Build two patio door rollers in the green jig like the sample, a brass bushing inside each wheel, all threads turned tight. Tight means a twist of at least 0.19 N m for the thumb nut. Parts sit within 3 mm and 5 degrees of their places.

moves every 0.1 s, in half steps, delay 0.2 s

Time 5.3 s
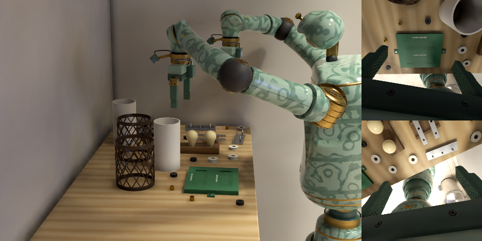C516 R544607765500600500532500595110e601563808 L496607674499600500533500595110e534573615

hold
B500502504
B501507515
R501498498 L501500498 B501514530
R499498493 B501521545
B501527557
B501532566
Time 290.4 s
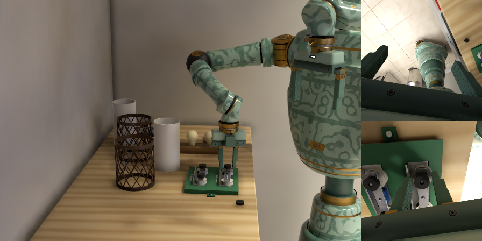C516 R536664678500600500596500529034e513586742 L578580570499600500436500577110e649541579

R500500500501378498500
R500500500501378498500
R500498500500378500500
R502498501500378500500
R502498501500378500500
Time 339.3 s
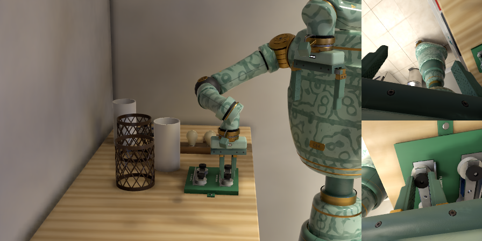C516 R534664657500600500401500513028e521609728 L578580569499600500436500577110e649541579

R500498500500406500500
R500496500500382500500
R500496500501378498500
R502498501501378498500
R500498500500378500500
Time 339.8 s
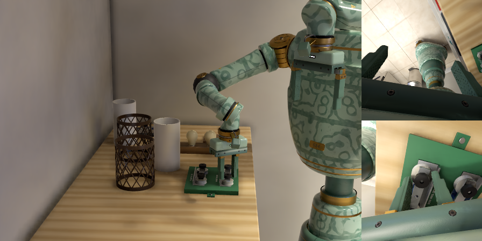C516 R534664657500600500426500433034e518603727 L578580570499600500436500577110e649541579

R500498500500378500500
R500498500500378500500
R502500501500378500500
R502498501501376498500
R500498500501378498500
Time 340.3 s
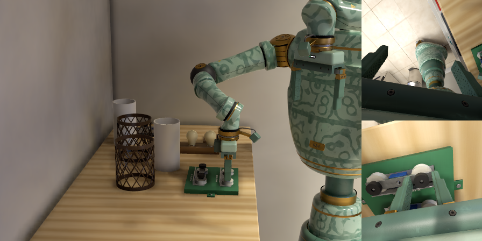C516 R534664657500600500516500401034e516595725 L578580570499600500436500577110e649541579

R500498500500380500500
R502500501498378499500
R502498501500378500500
R499498502500378500500
R500498500501378498500
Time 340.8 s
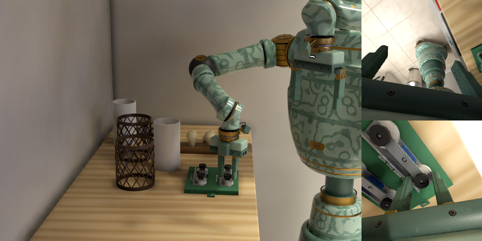C516 R535664657500600500595500469034e515587723 L578580570499600500436500577110e649541579

R500500500501378498500
R500498500500378500500
R500498500500378500500
R502498501500378500500
R500498500500378500500
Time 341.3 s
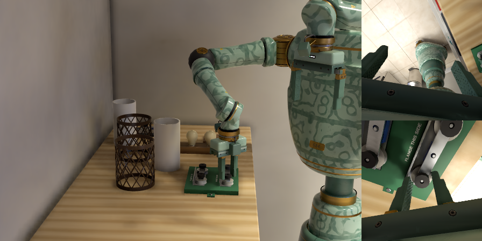C516 R534664657500600500571500571034e515580720 L578580570499600500436500577110e649541579

R500498500501378498500
R502500501501376498500
R501500503500378500500
R499498502500378500500
R500498500500378500500
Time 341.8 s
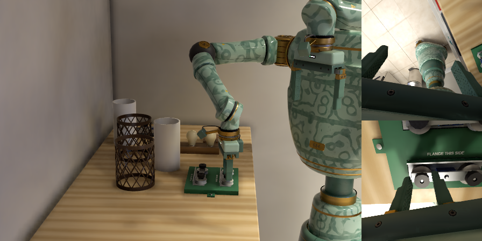C516 R534664657500600500459500591034e515574717 L578580570499600500436500577110e649541579

R501498498500378500500
R502500501500386500500
R500498500500428500500
R501500503500472500500
hold
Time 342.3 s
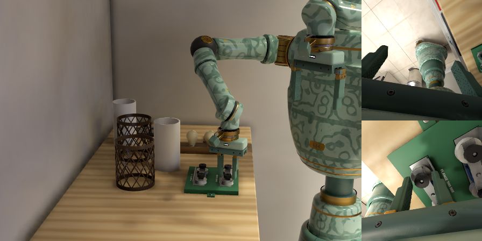C516 R534663657500600500404500527034e516570715 L578580570499600500436500577110e649541579

hold
R500498500500548500483
R501496498500598500500
R500498500500620500500
R500498500500622500500
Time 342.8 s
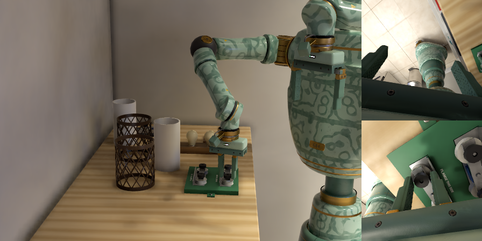C516 R534663657500600500424500565024e516571716 L578580570499600500436500577110e649541579

R502498501500624500500
R502498501500622500500
R502498501500622500504
R500498500500624500500
R500498500500622500500
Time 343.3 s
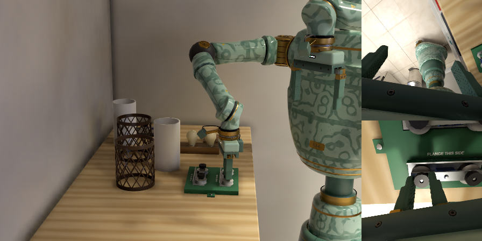C516 R534663657500600500524500597024e515576718 L578580570499600500436500577110e649541579

R502498501500622500500
R501500503500622500500
R501500503500624500500
R502500501501622503500
R502500501501622503500
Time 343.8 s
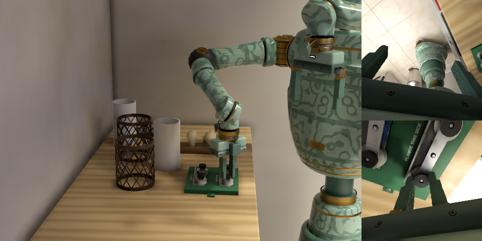C516 R534664657500600500597500523024e515583721 L578580570499600500436500577110e649541579

R502500501500622500500
R501500503500622500500
R501500503500622500500
R502500501500624500500
R502500501500622500500
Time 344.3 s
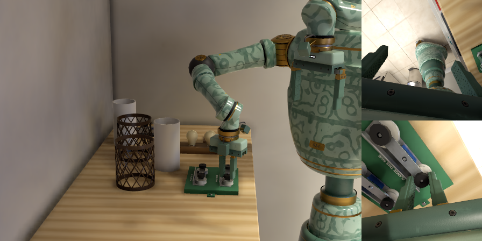C516 R534664657500600500564500423024e515590724 L578580569499600500436500577110e649541579

R502500501501622503500
R502500501502622501500
R502500501500622500500
R502500501500622500500
R502498501500480500500
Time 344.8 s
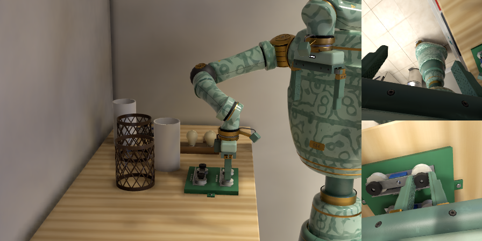C516 R534664657500600500461500408024e517598726 L578580570499600500436500577110e649541579

hold
R499500502500456500504
hold
hold
R500500500500514500490
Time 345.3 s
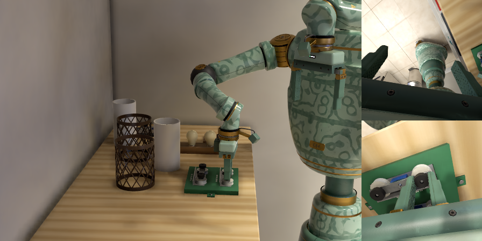C516 R535664657500600500480500402023e516597726 L578580569499600500436500577110e649541579

R500500500502528501500
R502500501502534501500
R502500501500536500500
R501500503500536500500
R501500503501536498500
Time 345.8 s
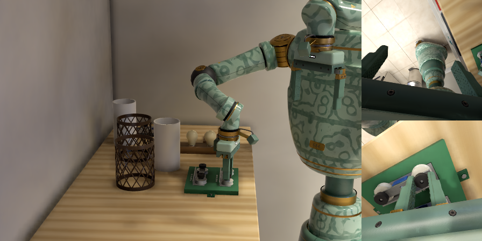C516 R534664657500600500456500410022e517599726 L578580570499600500436500577110e649541579

R501500503500534500500
R502500501500534500500
R502500501500526500500
R502500501500518500500
R502500501500514500500
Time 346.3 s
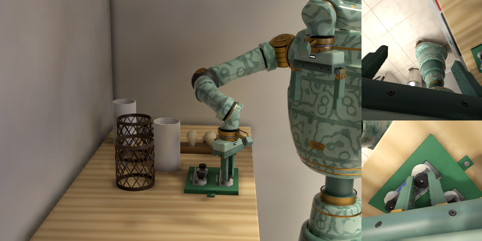C516 R534664657500600500435500424022e518601727 L578580570499600500436500577110e649541579

R501500503500514500500
R501500503500514500500
R501500503500514500500
R502500501500512500500
R502500501500512500500
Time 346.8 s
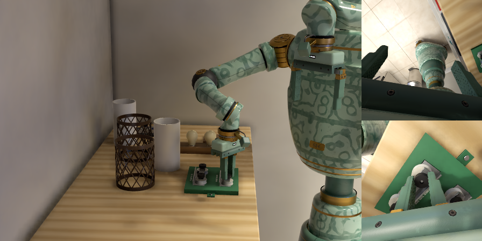C516 R534664657500600500427500432022e518602727 L578580569499600500436500577110e649541579

R502500501500514500500
R501500503500514500500
R501500503500514500500
R501500503500514500500
R501500503500514500500
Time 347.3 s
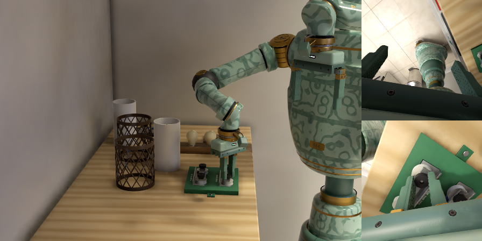C516 R534664657500600500421500438022e518603727 L578580569499600500436500577110e649541579

R502498501500496500500
hold
hold
hold
R499498502
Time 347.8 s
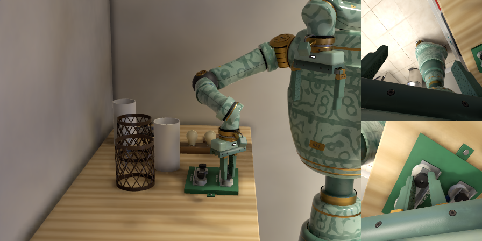C516 R534664657500600500420500439022e518603727 L578580570499600500436500577110e649541579

R499498502500498500512
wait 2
R500500500
R500494500
R502484501
R499472508500500500516
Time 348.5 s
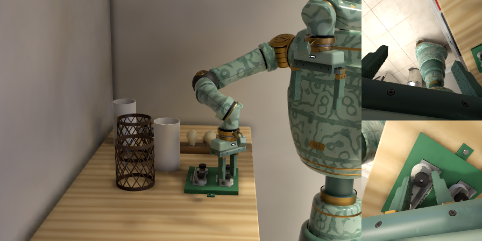C516 R534663657500600500421500439034e518602727 L578580570499600500436500577110e649541579

R494466519
R483450538
R475430561
R469418576
R470416578
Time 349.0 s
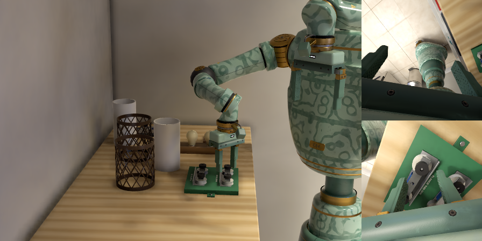C516 R532654662500600500421500439050e515596735 L578580569499600500436500577110e649541579

R475428567
R481448548
R490470528
hold
R499496502
